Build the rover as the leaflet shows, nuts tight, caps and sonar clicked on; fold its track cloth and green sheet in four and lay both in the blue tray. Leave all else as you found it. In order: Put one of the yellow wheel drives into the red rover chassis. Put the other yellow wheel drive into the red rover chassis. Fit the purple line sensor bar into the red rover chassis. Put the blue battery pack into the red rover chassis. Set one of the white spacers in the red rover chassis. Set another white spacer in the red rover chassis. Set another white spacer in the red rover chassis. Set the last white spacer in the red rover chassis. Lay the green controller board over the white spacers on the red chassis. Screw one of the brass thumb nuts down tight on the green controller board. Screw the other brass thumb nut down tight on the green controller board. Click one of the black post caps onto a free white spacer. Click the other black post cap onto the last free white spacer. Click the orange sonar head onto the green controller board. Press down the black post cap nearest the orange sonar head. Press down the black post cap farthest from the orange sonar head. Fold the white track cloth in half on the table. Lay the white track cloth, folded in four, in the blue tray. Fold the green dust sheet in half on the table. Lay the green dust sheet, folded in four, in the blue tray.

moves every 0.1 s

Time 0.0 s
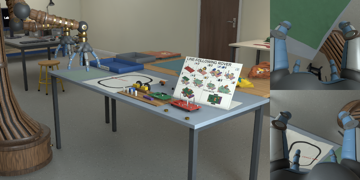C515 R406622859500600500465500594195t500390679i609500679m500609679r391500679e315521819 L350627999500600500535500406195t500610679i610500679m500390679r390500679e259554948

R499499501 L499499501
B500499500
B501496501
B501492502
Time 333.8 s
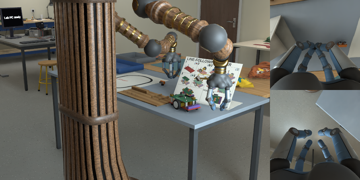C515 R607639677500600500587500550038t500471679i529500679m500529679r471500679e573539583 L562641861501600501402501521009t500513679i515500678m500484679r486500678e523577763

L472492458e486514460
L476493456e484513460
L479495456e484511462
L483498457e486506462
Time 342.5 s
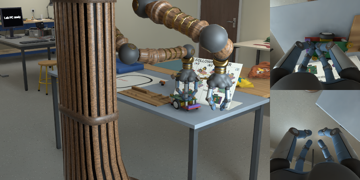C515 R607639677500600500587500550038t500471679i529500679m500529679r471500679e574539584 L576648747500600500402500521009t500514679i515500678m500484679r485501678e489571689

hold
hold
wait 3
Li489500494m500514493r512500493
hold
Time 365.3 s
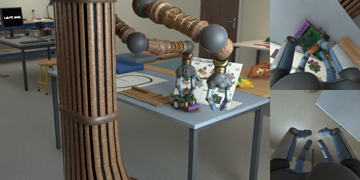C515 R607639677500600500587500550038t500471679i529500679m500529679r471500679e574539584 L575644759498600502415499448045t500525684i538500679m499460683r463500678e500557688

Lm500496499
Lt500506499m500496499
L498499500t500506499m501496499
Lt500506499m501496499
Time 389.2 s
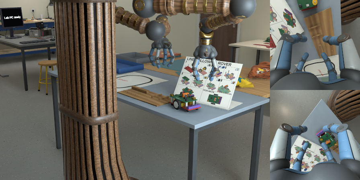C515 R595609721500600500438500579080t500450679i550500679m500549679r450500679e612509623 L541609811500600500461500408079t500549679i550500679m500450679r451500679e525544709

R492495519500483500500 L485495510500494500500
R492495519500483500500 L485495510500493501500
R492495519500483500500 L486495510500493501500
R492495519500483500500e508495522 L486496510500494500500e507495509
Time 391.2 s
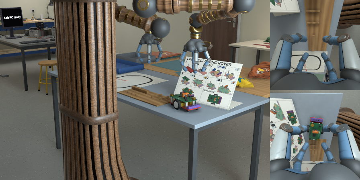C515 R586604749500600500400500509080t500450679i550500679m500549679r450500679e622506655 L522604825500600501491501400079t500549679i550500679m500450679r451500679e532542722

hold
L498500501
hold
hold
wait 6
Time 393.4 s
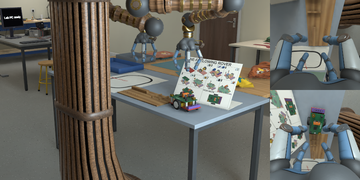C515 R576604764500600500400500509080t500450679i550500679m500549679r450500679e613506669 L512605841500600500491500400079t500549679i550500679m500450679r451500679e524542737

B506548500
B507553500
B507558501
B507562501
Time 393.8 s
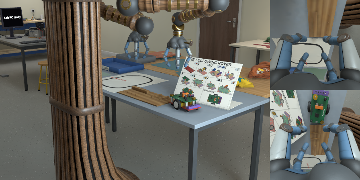C515 R563605785500600500400500509080t500450679i550500679m500549679r450500679e600506689 L499605862500600500491500400079t500549679i550500679m500450679r451500679e511542756

B508564500
B509566500
B509569501
B509570501
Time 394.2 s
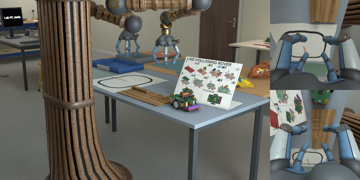C515 R546605811500600500400500509080t500450679i550500679m500549679r450500679e584506715 L482605888500600500491500400079t500549679i550500679m500450679r451500679e495542781

L498500500 B509570500
B508570500
B508569500
B509567500
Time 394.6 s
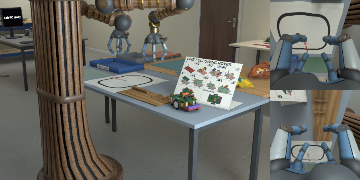C515 R529604837500600500400500509080t500450679i550500679m500549679r450500679e567506741 L465605914500600500491500400079t500549679i550500679m500450679r451500679e478542807

B509565500
B508563501
B507559501
B507555500
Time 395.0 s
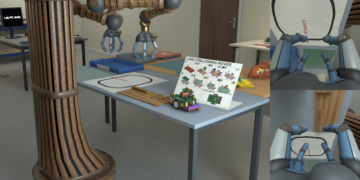C515 R514605861500600500400500508080t500450679i550500679m500549679r450500679e552506765 L450605937500600500491500400079t500549679i550500679m500450679r451500679e462542831

B506550500
B505545500
B505540500
B504534500
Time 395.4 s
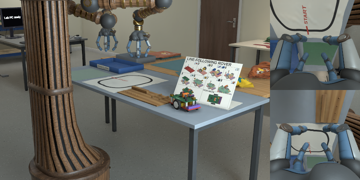C515 R504604877500600500400500508080t500450679i550500679m500549679r450500679e540506782 L439605953500600500491500400079t500549679i550500679m500450679r451500679e451541849

B503527500
B503521500
B502514500
B501507500
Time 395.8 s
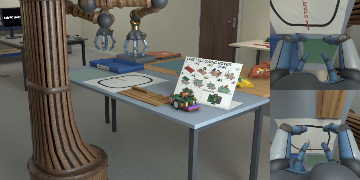C515 R499604884500600500400500508080t500450679i550500679m500549679r450500679e535506790 L435605961500600500491500400079t500549679i550500679m500450679r451500679e446541857

hold
hold
hold
hold
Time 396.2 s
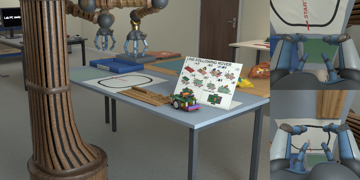C515 R499605884500600500400500508080t500450679i550500679m500549679r450500679e535506791 L435605960500600500491500400079t500549679i550500679m500450679r451500679e445541857

hold
hold
hold
hold
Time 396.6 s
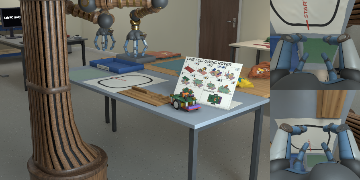C515 R499604884500600500400500508080t500450679i550500679m500549679r450500679e535506791 L435605961500600500491500400079t500549679i550500679m500450679r451500679e445542858

hold
hold
hold
hold
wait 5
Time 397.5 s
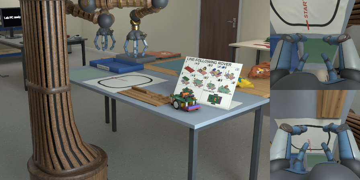C515 R499604884500600500400500508080t500450679i550500679m500549679r450500679e535506791 L435605960500600500491500400079t500549679i550500679m500450679r451500679e445542858

hold
hold
R502506502 L500506503
R505513504 L502514506
R509521505 L505522510
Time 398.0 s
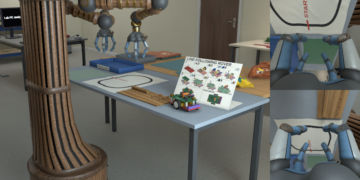C515 R501609885500600500400500508080t500450679i550500679m500550679r450500679e535508791 L436609962500600500492500400079t500549679i550500679m500450678r451500679e445543859

R512527506 L507527512
R511531506 L506530512
R510530506e500517506 L505530511
R508530505 L504531509
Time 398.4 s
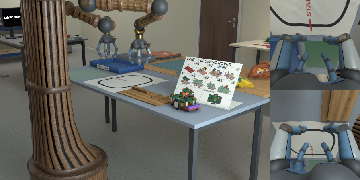C515 R507623888500600500400500508080t500450679i550500679m500550679r450500679e535516794 L440623967499600499492499400079t500549679i550500679m500450678r451500679e445550863

R508530504 L504531508
R507530504 L503531506e497512507
R505531504 L503531505e497511506
R504531503 L503531505e496513506
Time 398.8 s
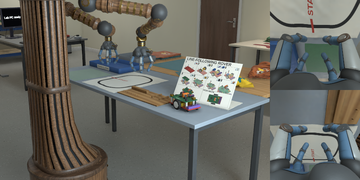C515 R510637889500600500400500508080t500450679i550500679m500550679r450500679e534525797 L442637970499600500491499400079t500549679i550500679m500450678r451500679e443555867

R503531502 L502531505e495514506
R503532502 L501531504e495514506
R502532503 L501532503e494515505
R501532502 L501533503e494515506
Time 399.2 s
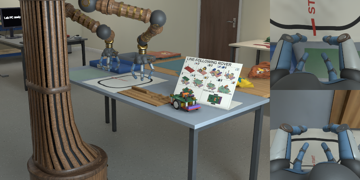C515 R512652891500600500400500508080t500450679i550500679m500550679r450500679e533534799 L443652972499600500492500400079t500549679i550500679m500450678r451500679e441562869

R501531502 L500531502e494513506
R500525500500500500500 L499525501e495511505
R499517500 L499518500
R499509500 L499509500
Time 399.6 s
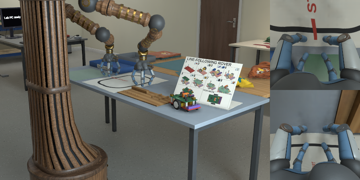C515 R512662891499600500400499508080t500450679i550500679m500550679r450500679e531541801 L443662972499600500491500400079t500549679i550500679m500450678r451500679e439567871

hold
hold
hold
hold
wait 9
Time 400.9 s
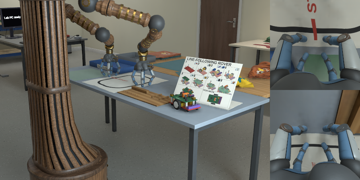C515 R513663891500600500400500508080t500450679i550500679m500550679r450500679e531542802 L443662972500600500491500400079t500549679i550500679m500450678r451500679e438567871

R498501500 L499502500
R498503500 L499504500
R499505500 L499505500
R499504500 L499504500
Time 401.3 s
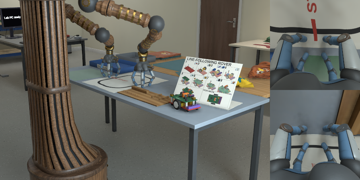C515 R513664891500600500400500508080t500450679i550500679m500550679r450500679e531543802 L443664972500600500491500400079t500549679i550500679m500450678r451500679e438568872

R499502500 L498502500
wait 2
L499500500
Rm499501500
R498501500 L499501500
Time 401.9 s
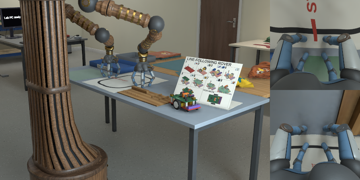C515 R513665891500600500400500508080t500450679i550500679m500550679r451500679e531543802 L443665972500600500491500400079t500549679i550500679m500450678r451500679e438568872

R498502500 L499502500i500501500
Lt500501500
Rr499500501 Li500501501
Rt500500499
Rm499501501
Rt500503500i498500501m499499501r502500501 Lt500498500i498501500m500502500r502500500
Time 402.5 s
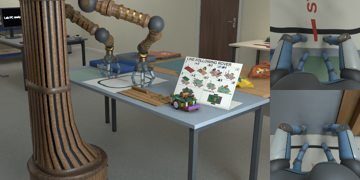C515 R512665891500600500400500508079t500450678i550500679m500549679r451500679e531543801 L443665972500600500491500400079t500550679i549500679m500450678r451500679e438568872

Rt500504500i496500500m500496500r504500500 L499501499t500495500i495500500m500504500r505500500
R498501501i495500500m500495500r505501500
R497502502t500504500i495501500m500495500r505500500 L500501498t500495500i496500500m500504500r505500500
R497501502t500504500i495501500m500495500r505500500 L500501498t500495500i496500500m500504500r505500500
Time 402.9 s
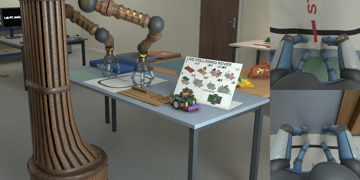C515 R512665891500600500400500508070t500455679i545500679m500545679r455499679e531544802 L444665972500600500491500400069t500544679i545500678m500455678r456500679e438568871

R497501501t500504500i495500500m500496500r504500500 L500501499t500495500i496500500m500504500r505500500
R497501501t500504500i495500500m500495500r504501500 L500501499t500495500i496500500m500504500r505500500
R498501502t500504500i495500500r504501500 L500501498t500495500i496500500m500504500r505500500
R498501502t500504500i495500500m500496500r504501500 L500501498t500495500i496500500m500504500r505500500
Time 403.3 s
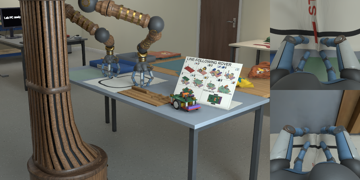C515 R511665892499600500400499508060t500461678i540500679m501540678r460500678e530544803 L444665971500600500491500400058t500538679i540499678m500459678r462500679e438568871

R497501502t500504500i495500500m500496500r504500500 L500501499t500495500i496501500m500504500r505500500
Rt500504500i495500500m499496500r504500500 L500501499t500495500i496501500m500504500r505500500
R498501501t500504500i495500500m499496500 L500501499t500495500i496501500m500504500r505500500
R497501501t500504500i495500500m500496500r503500500 L500501498t500496500i496500500m500504500r505500500
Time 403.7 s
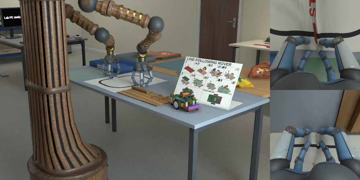C515 R511665893500600500400500508050t500466678i534500679m500536678r464500678e530544804 L445665970500600500491500400048t500532679i536500678m500464679r468500679e438568870

R497501502t500504500i495500500m500496500r503500500 L500501498t500496500i496500500m500504500r505500500
Rt500504501i496500501m500496501r503500501 L500501499t500496500i496500500m500504500r505500500
R498501501t500504501i496500501m500497501r503501501 L500501499t500496500i496501500m500504500r505500500
R497501502t500504500i495500500m500496500r504501500 L500501499t500496500i496501500m500504500r505500500
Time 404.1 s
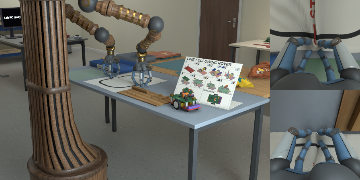C515 R510665893500600500400500508041t500471679i529499679m500531679r468500679e530544804 L446665969500600500491500400038t500527678i531500678m500469679r473500679e438567869

Rt500506500i494501500m500495500r505500500 L500501498t500496500i496500500m500504500r505500500
R498502501t500506500i494501500m500495500r504500500 L500501498t500496500i496500500m500504500r505500500
R497501501t500505500i495500500m500496500r504500500 L500501498t500496500i496500500m500505500r505500500
R497502502t500505500i494500500m500495500r504500500 L501501499t500496500i496500500m500505500r505500500
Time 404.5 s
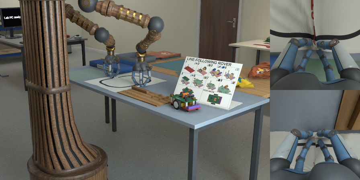C515 R509665894500600500400500508029t500478679i522500679m500526679r473500678e530545805 L446665969500600500491500400028t500522678i527500678m500473679r479500679e438567869

R497502502t500505500i494500500m500495500r504500500 L501501499t500496501i496500501m500505500r505500500
R497501502t500505500i495500500m500496500r504500500 L500501498t500496501i496500501m500505500r505500500
Rt500505500i494500500m500495500r504500500 L500501498t500496500i496500500m500505500r506500500
R497502501t500505500i494500500m500495500r504500500 L500502498t500495500i495501500m500505500r506500500
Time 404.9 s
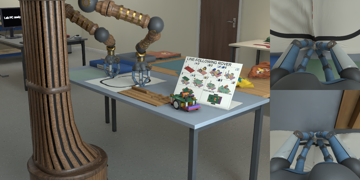C515 R509665895500600500400500508019t500483680i516500680m500521679r478500679e530545806 L447665968500600500492500400018t500517679i522499679m500479679r485500680e437567868

R497502502t500506499i494500499m500495500r504500500 L501502498t500495500i495501500m500505500r506500499
R497502502t500507499i493500499m500494500r505500500 Lt500495500i495501500m500506500r507501499
Rt500503499i498500499m500494499r505500500 L500502499i494501499m500506499r508501498
Rm500498499r506500500 Lt500499499i493501499m500507499r503501498
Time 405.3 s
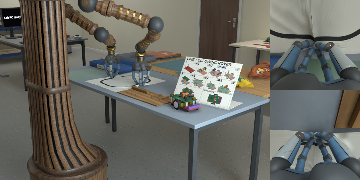C515 R509664895500600500400500508015t500484681i515501681m500518680r481500680e530545806 L447664968500600500492500400011t500514680i520499680m500483680r487498681e437567868

R498503501t500502498r507500499 Li492501499m500507499
Rr507500499 Li497501498m500507499
Rt500507496i491499495m500492496r507501496 Lt500497498i496501498m501503498r503501498
Rt500517491i478499487m500479488r519501488 Lt500488494i484501491m501515491r516501491
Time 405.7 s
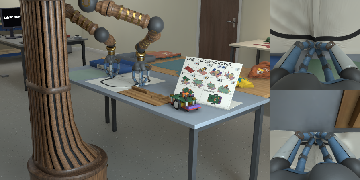C515 R509664896500600500400500508014t500485680i514501680m500518679r486500679e530545807 L447664968500600500491500400009t500515680i518499680m499486680r486500680e437567867

Rt500525485i467499477m500468479r529501479 Lt500480488i471501482m501526482r528500482
Rt500526483i465499474m501466476r532500476 Lt500474483i463501474m501535474r537501473
Ri467500476m501469479
Lr534502475
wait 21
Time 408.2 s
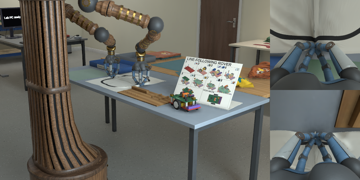C515 R508664896500600500400500508006t500487679i511500678m499513677r487502678e530545806 L447664967500600500491500400004t500513679i513499678m500489678r490498678e437567867

R499498500 L499499500
R499494500 L499495500
R499490500e502493501 L499490500
R499486500r530497478e503490501 L499486501
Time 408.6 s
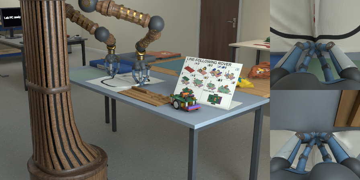C515 R509661896500600500400500508005t500487679i511500678m498512677r489503677e531543806 L448661968500600500491500400003t500513679i513500678m500489678r490498678e438566867

R500483501e503490500 L499483501
R500480502e503489500 L500480502
R502477502e504486499 L502477503
R503476503 L503477504
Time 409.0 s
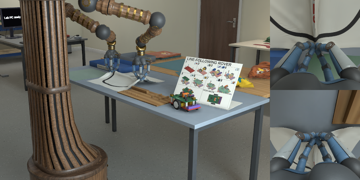C515 R510652896500600500400500508006t500487679i511500678m499513677r489503677e532538805 L448652968500600500491500400003t500513679i513500678m500489678r490498678e440562866

R503475504 L503476504e508488504
R504476504 L503477504e508487504
R502486502 L501486503
hold
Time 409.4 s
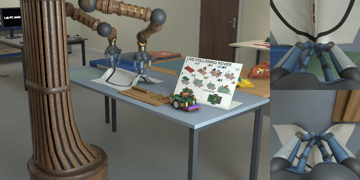C515 R511645898500600500400500508006t500487679i511500678m499513677r489503677e534532805 L450645970500600500491500400003t500513679i513500678m500489678r490498678e442557867

hold
hold
R498499500
L499499500
hold
hold
hold
hold
hold
hold
hold
hold
hold
hold
hold
hold
R499499500
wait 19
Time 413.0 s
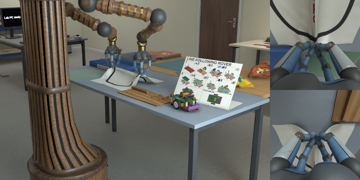C515 R511645898500600500400500508006t500487679i511500678m499513677r489503677e534532805 L450645970500600500491500400003t500513679i513500678m500489678r490498678e443557867

R501493502 L500494501
R503487504 L502487503
R505480506 L505481506
R506476507 L507476508
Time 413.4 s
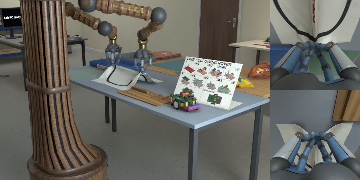C515 R513640899500600500400500508006t500487679i511500678m499513677r489503677e534530805 L452640971500600500491500400003t500513679i513500678m500489678r490498678e444555868

R508474508 L508475509
R509474509 L508475509
R509475509e502485506 L509475509e509485510
R509476509e502484507 L509476509e509485511
